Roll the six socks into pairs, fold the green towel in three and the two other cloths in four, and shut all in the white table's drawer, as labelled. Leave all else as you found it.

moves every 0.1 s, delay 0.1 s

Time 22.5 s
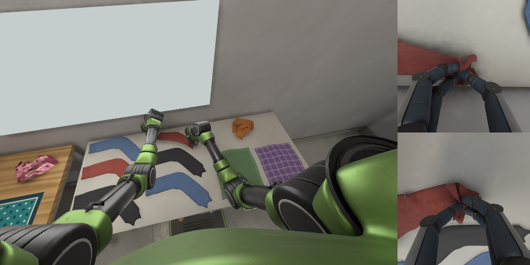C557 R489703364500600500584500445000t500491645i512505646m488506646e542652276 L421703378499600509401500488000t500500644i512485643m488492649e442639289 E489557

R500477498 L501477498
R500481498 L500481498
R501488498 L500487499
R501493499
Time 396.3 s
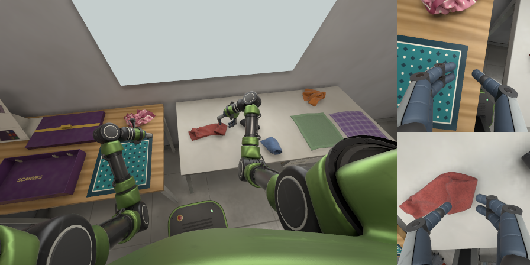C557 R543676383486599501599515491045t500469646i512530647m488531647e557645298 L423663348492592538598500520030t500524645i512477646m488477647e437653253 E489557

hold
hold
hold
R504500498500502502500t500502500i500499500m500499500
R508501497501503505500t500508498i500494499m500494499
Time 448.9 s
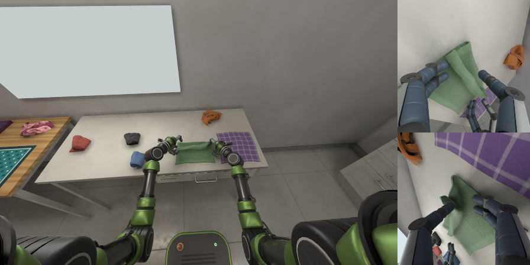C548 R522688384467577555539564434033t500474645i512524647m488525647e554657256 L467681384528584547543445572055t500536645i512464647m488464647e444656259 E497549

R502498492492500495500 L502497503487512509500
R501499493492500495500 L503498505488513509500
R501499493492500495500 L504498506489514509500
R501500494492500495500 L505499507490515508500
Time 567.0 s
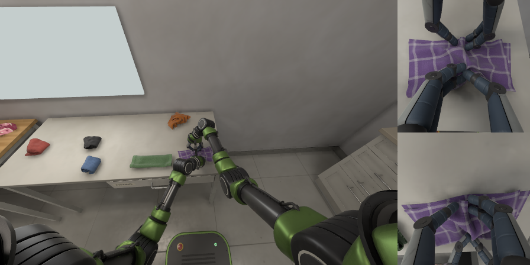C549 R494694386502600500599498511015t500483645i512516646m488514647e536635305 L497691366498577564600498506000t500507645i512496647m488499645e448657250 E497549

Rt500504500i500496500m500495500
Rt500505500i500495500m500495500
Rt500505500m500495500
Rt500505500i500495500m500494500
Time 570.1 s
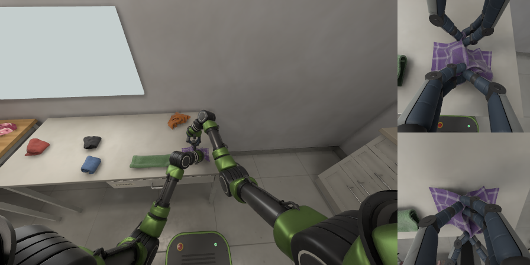C549 R493680386500600500600500509000t500490645i512502646m488502647e536634306 L495679366498579561600498506000t500507645i512496647m488499645e449657253 E497549

hold
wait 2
R500494499 L500495499
R499489499499500500500 L499490499
R498483500 L497484499499500500500
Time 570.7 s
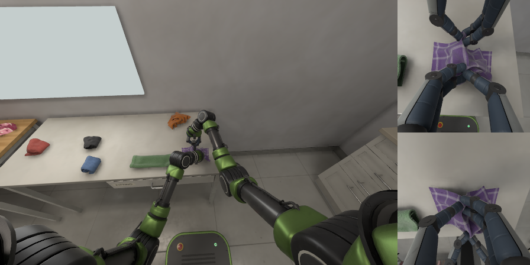C549 R493679386500600500600500509000t500490645i512502646m488502647e536634306 L495679366498579561600498506000t500507645i512496647m488499645e449657253 E497549

R496480500498501500500 L496480498498500500500
R495478500 L494477498
R494477500498501500500 L493477498498500500500
R493477500498501500500 L492476499498500500500
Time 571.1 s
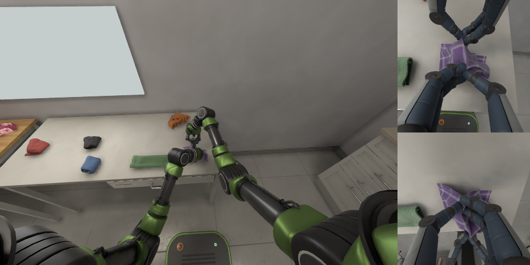C549 R492674387500600498600500508000t500490645i512502646m488502647e535633307 L494673366498580560600499505000t500506645i512496647m488499645e449657254 E497549

R492477500497501500500 L491477499497500500500
R491478499497502500500 L490478499
R490479499 L488479499497500500500
R488480499498502500500 L487480499
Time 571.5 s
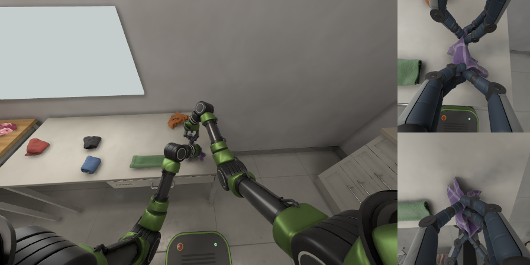C549 R489666387500600496600500507000t500490644i512502646m488502647e533629310 L491666365498582558600499505000t500506645i512496647m488499645e450656257 E497549

R487481499498501500500 L486481499497501500500
R489484499498501500500 L488485499
R492489499498500500500 L491489499
R495493499 L495494499499500501500
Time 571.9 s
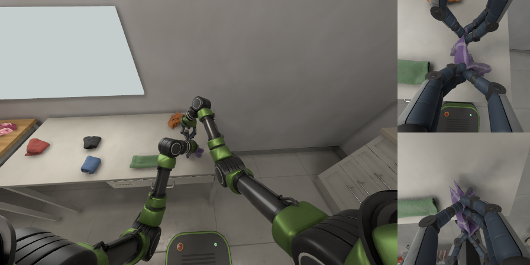C549 R485660387500600493600500505000t500490644i512502646m488502647e531626312 L487660365499583556600499505000t500506645i512496647m488499645e450655261 E497549

hold
hold
hold
hold
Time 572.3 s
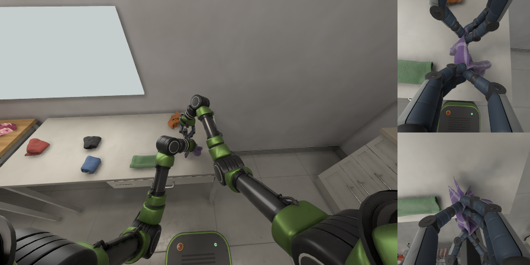C549 R484659387500600492600500506000t500490644i512502646m488502647e530625313 L485658365498584555600499505000t500506645i512496647m488499645e450655262 E497549

hold
L500499499
hold
hold
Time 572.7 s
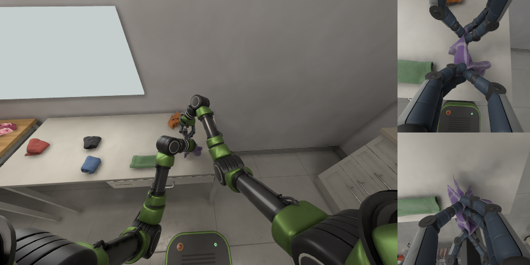C549 R484659387500600492600500506000t500490644i512502646m488502647e530625313 L485659365498584555600499505000t500506645i512496647m488499645e450655262 E497549

hold
hold
hold
hold
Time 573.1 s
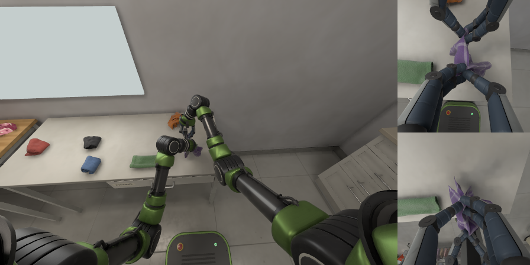C549 R484659387500600492600500506000t500490644i512502646m488502647e530625313 L485658365498584555600499505000t500506645i512496647m488499645e450655262 E497549

hold
hold
hold
hold
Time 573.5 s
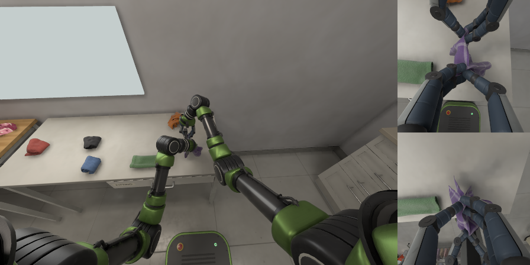C549 R484659387500600492600500506000t500490644i512502646m488502647e530625313 L485658365498584555600499505000t500506645i512496647m488499645e450655262 E497549

hold
hold
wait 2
R501499499500501503500 L500499499500500497500
R501499499500501506500 L500499499499500493500
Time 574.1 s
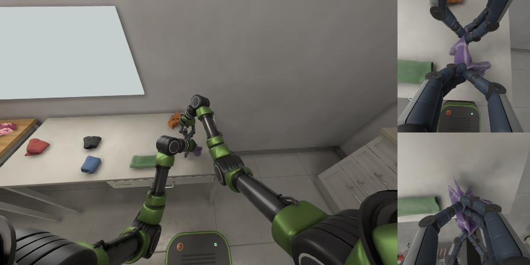C549 R484659387500600492600500506000t500490644i512502646m488502647e530625313 L485658365498584555600499505000t500506645i512496647m488499645e450655262 E497549

R502499499500500510500 L499499499498500490500
R502499499500500512500 L499499499496500487500
R502499499500500514500 L499499499495501486500
R502499499500500514500 L499499500494501486500
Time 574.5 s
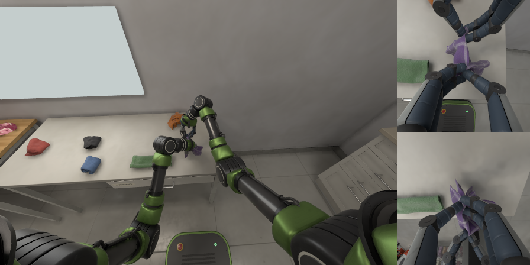C549 R484659387489599492599511505000t500490644i512502646m488502647e534628312 L485658365508585552599488505000t500506644i512496647m488499645e448655261 E497549

R502500499501500514500 L499499500493502487500
R502499499501500513500 L499499500492502488500
R502500499501501511500 L499499500490503488500
R501499499501501510500 L499499500489503489500
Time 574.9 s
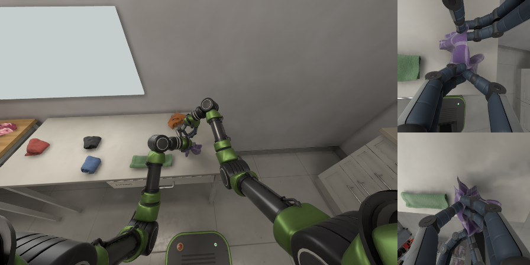C549 R484659387476597493597525505000t500490644i512502646m488502647e537630310 L485658365520587546597475505000t500506644i512496647m488499645e447655263 E497549

R501499499501500509500 L499499501488504491500
R501499499501500508500 L499499500488504492500
R501499498501500507500 L499499501488505494500
R501499498502501506500 L499499501487505494500
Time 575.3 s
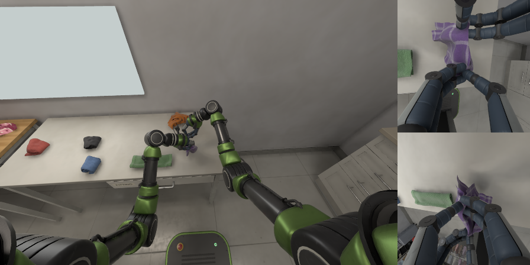C549 R484658387466594494594535505000t500490644i512502646m488502647e540632309 L485658365532589533593465505000t500506644i512496647m488499645e446653269 E497549

L500499501486506495500
R501499499502501503500 L500499501486506496500
L500499500489505498500
L500499500492504499500
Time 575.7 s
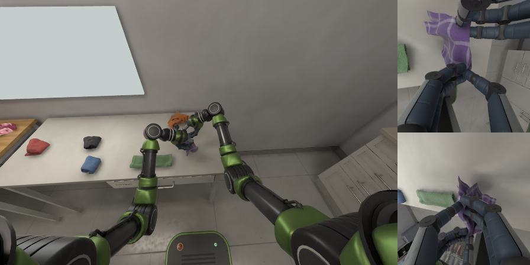C549 R484658387460592496592540505000t500490644i512502646m488502647e541634307 L485658366539590517591460505000t500506644i512496647m488499645e445651276 E497549

R500499499500500501500
L500499499
hold
hold
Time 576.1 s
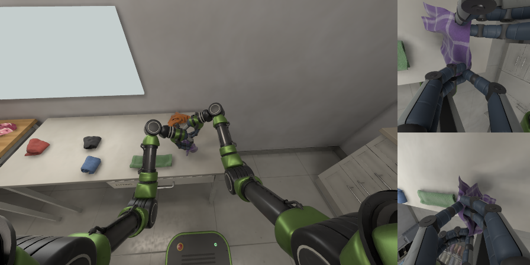C549 R484658387459591497591541505000t500490644i512502646m488502647e541634307 L485658366540591509591459504000t500506644i512496647m488499645e445649280 E497549

hold
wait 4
R501502499 L501503499499500500500
R503506499 L502507499
R505511500 L504511499
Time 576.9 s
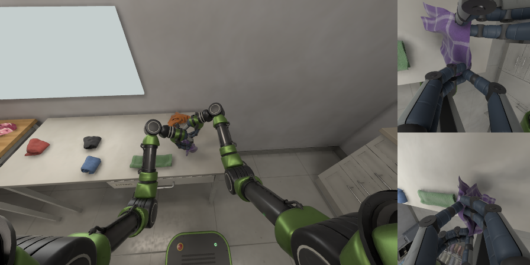C549 R485659387459591497591541505000t500490644i512502646m488502647e541634307 L485659366540591509591459505000t500506644i512496647m488499645e445649280 E497549

R507514500 L506514498499501500500
R508515500 L508515498499501501500
R510515499501500501500m500489494 L510515498
R512513499501500503500 L512513499499500503500
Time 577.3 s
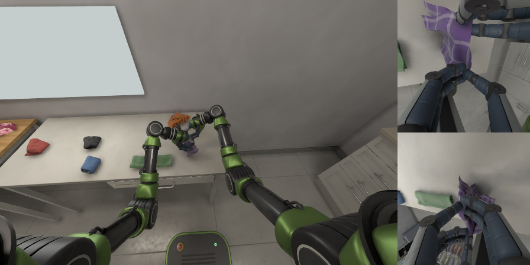C549 R486663387459591496591541505000t500490644i512502646m488502647e542635306 L487663366540591508591459505000t500506644i512496647m488499645e445649279 E497549

R514512499500500504500 L514512499500500504500
R515511500500500505500 L515511499500500506500
R515511500500500506500 L516511499500500506500
R514511500500500506500 L515511499500500506500
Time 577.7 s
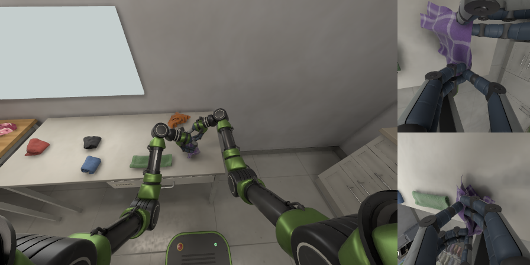C549 R491668387455589497589545505000t500490644i512502646m488502647e545637304 L491668366535593507593464505000t500506644i512496647m488499645e448649279 E497549

R514511500500500506500 L514512499500500506500
R513512500500500505500 L514512499500500506500
R514513499500500505500 L514512499500500506500
R514513499500500505500 L513512499500500506500
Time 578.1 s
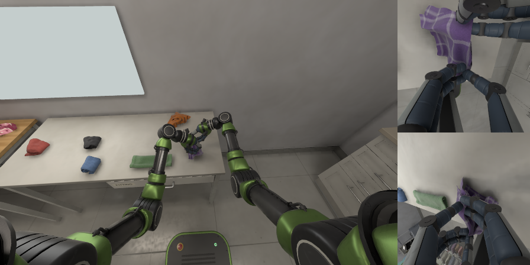C549 R495671387450586497586550505000t500490644i512502646m488502647e548638304 L495671366530595507595470505000t500506644i512496647m488499645e450649279 E497549

R514513499500500506500 L513512499500500506500
R513512500500500506500 L513512499500500506500
R513512500500500506500 L514512500500500506500
R513512500500500505500 L514512500500500506500
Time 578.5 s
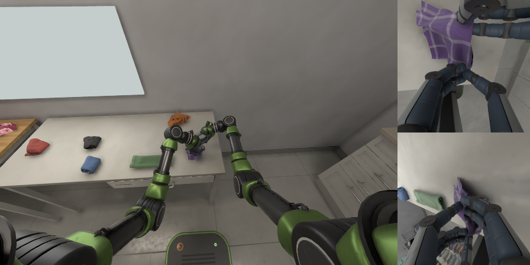C549 R499676387444583497583556505000t500490644i512502646m488502647e550638303 L499676366523597506597477505000t500506644i512496647m488499645e452649280 E497549

R514512500500501505500 L514512499500500506500
R513512499499500505500 L513513499500500506500
R513512499499500505500 L514513499500500506500
R513512500500500505500 L514512499500500506500
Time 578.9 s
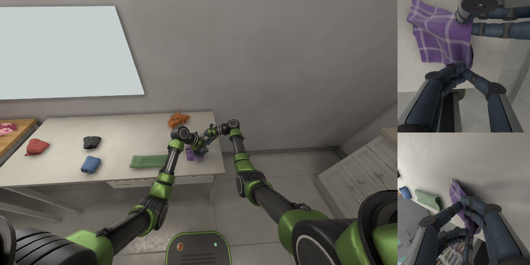C549 R504680387439579497579561505000t500491644i512502646m488502647e553638304 L504680366516599506599484505000t500506644i512496647m488499645e455648281 E497549

R513512500500500505500 L514512499500500506500
R514512500500500505500 L513512499500500506500
R514512500500500505500 L514512499500500506500
R514512500500500505500 L514511499500500506500
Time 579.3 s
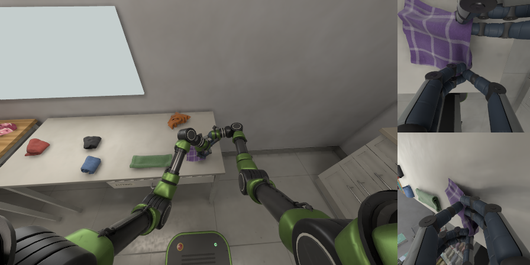C549 R508684388435576496575566504000t500491644i512502646m488502647e556637305 L508685366509599506599491505000t500506644i512496647m488499645e458647282 E497549

R514511500500500505500 L515511499501500506500
R514510499500500505500 L515510499500500506500
R515509499500500506500 L515509499500500506500
R516508499500500506500 L516508499500500506500
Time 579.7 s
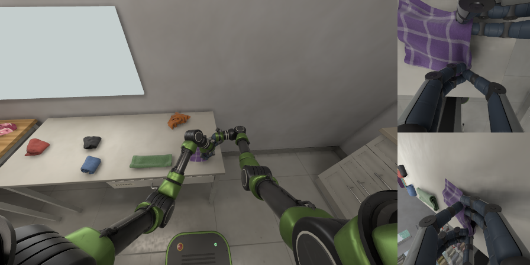C549 R513688388430571496571570504000t500491644i512502646m488502647e558634308 L513689366502600506600498505000t500506644i512496647m488499645e461646283 E497549

R516507499500500505500 L517507499500500505500
R517504500500500503500 L517505499500500504500
R517502499 L517504499
R518501499 L518502499
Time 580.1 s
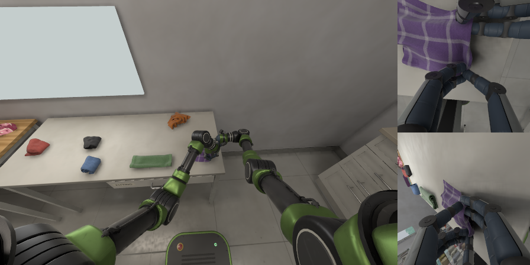C549 R518691388426567496567574504000t500491644i512502646m488503647e562629313 L518691366495600506600504505000t500506644i512496647m488499645e465644285 E497549

R517500499 L517500499
R514499499 L514500499
R510498498 L510500499
hold
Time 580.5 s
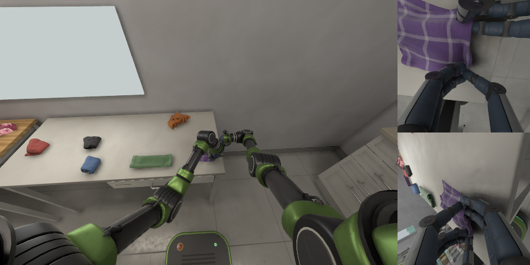C549 R524692388425566496566575504000t500491644i512502646m488503647e565624317 L524692367494600506600505505000t500506644i512496647m488499645e469642287 E497549

L502499499
hold
hold
R499498498500500499500
R500497498500500498500t500506497i500498497m500495496 L500499499500500499500t500495497i500505497m500499499
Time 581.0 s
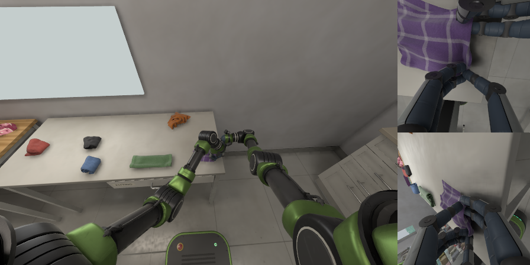C549 R525692388426567496567575504000t500491644i512502646m488503647e566623318 L526692367494600506600505505000t500506644i512496647m488499645e469641287 E497549

R500496498500500497500t500496500i500509500m500507499 Lt500506500i500493499m500490501
R500495498500500496500t500490501i500516500m500515499 L500499498500500498500t500513501i500487500m500484502
R500496498500500496500t500488502i500516501m500516500 Lt500514501i500485500m500485502
R500497497500500496500i500511501m500512501 L500498499501500498500
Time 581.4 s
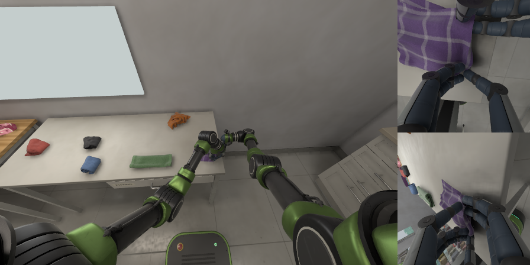C549 R526691388427569496569573504003t500488644i512509646m488508646e565627315 L526692367495600505600504505002t500511644i512491646m488492645e469641287 E497549

R500497497500500497500t500497501i500505501m500505501 Lt500504501i500495501
R500497498500500497500i500501500 Li500498500
L499499499500500499500
L499499499
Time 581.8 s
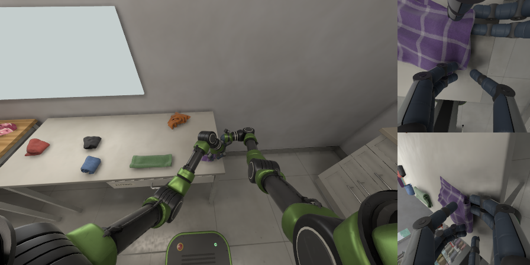C549 R526691388430572496571570504022t500480646i512519647m488519647e565630312 L526692367497600506600503505022t500520646i512481647m488482646e469642286 E497549

hold
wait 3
R498498498
L498499499
hold
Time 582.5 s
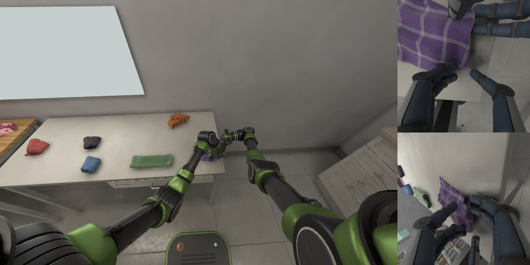C549 R526691388431572496572569504022t500480646i512519646m488519647e564630312 L526692367498600506600502505022t500520646i512481646m488482646e469642286 E497549

hold
L499499499
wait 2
R505498498501501498500 L502498499500500499500
R511497498502501495500 L505497499
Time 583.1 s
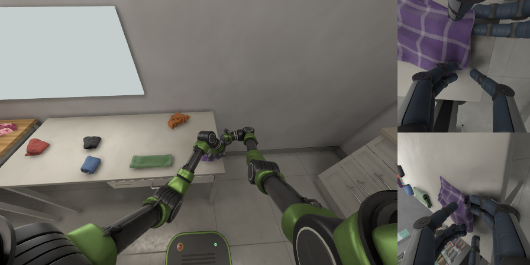C549 R526691388431572496572569504022t500480646i512519646m488519647e564630312 L526692367498600506600502505022t500520646i512481646m488482646e469642286 E497549

R517495498502502492500 L505491499501500496500
R519490498502501490500 L503484498502500494500
R517485496501501490500 L499478496503500493500
R513481496501500490500 L496474495504500493500
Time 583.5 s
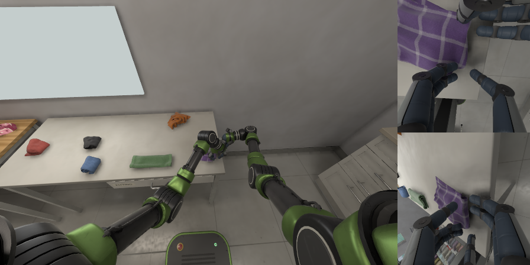C549 R531690388436577498577564504021t500480646i512519646m488519647e565634308 L528690367501600507600499505022t500520646i512481646m488482646e468642286 E497549

R509480495500500490500 L490474494505500495500
R506482495501500490500 L486475495505499496500
R504484494501501491500 L481480494504499498500
R503487494501501492500 L478483495504499498500
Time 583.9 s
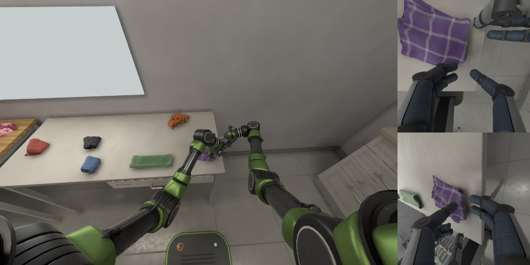C549 R535684387446584499584554505021t500480646i512519646m488519647e565637304 L526681365507599512600492505022t500520646i512481646m488482646e465645282 E497549

R502490495501502494500 L475486495504500499500
R501491496501501495500 L473487496
R501493496501501495500 L472489496503500500500
R501493496501501495500 L471491497
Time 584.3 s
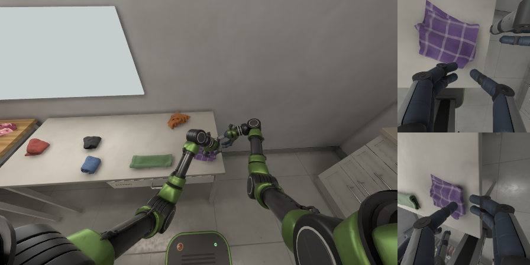C549 R536681386452588501588548504021t500480646i512519646m488519647e563640301 L518676364509598516599490505022t500520646i512481646m488482646e461648279 E497549

R501494496501501495500 L471493497503500500500
R500494496502501496500 L471493497
R500495496502501496500 L472495497
R499495496501501496500 L471496497501500500500
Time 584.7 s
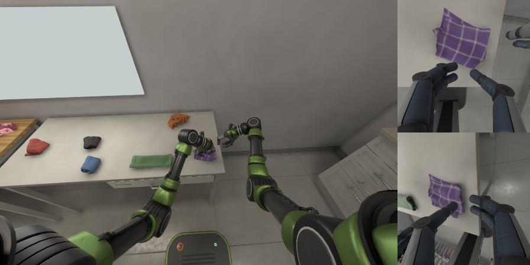C549 R537679385457590502590542504021t500480646i512519646m488519647e563641299 L509674364509598519599489505022t500520646i512481646m488482646e457650276 E497549

R500495496501501496500 L471497498
R499495497501501496500 L470498498
R499495496501501496500 L471499498
R499496496501501496500 L471499499
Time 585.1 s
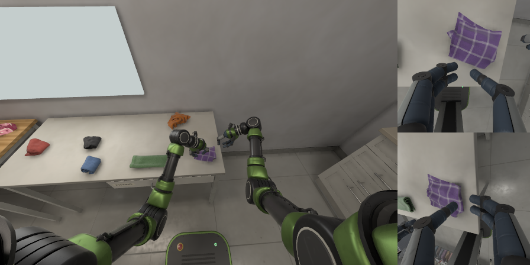C549 R537677384462592504592538503021t500480646i512519646m488519647e562642297 L500673363510597520599489505022t500520646i512481646m488482646e454651274 E497549

R499496496502500497500 L471500499
R499496496502500497500 L471499499
R498496496502500497500 L470500499
R498496497501501497500 L471499499
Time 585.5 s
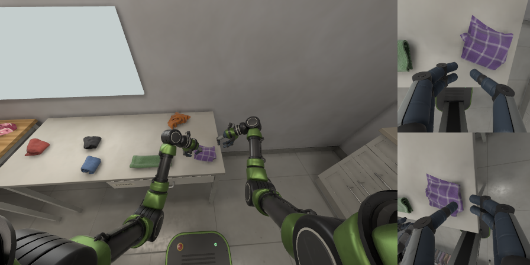C549 R537676383465594506594535503021t500480646i512519646m488519647e561644295 L490673363510597520599489505022t500520646i512481646m488482646e450652272 E497549

R498497497501501497500 L471499499
R498497497 L471499500
R498498496502500498500 L470500500
R497498496 L472500500
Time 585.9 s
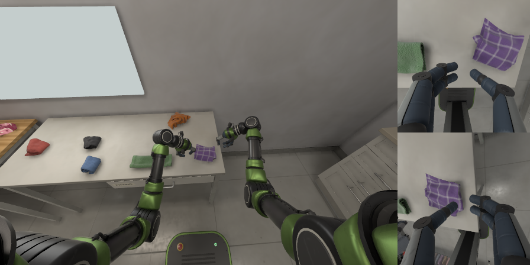C549 R537675382469595508595531503021t500480646i512519646m488519647e560645294 L479673363510597520599489505022t500520646i512481646m488482646e447653271 E497549

R498498497502500498500 L476500500
R498498498 L482499500
hold
hold
